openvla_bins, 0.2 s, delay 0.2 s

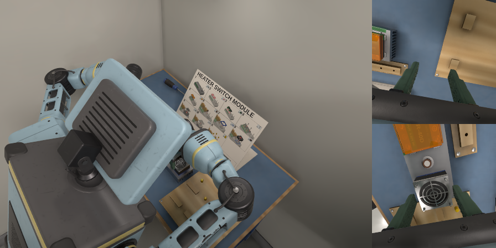R -24 158 1032, -4 64 77, 78 -46 42, 68. L -223 -64 1151, -3 65 76, -62 -61 49, 55. Base. Camera 973, 4 -64 -76

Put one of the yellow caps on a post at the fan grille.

131 121 118 128 128 128 157 128 128 128 128 128 128 128 128 128 128
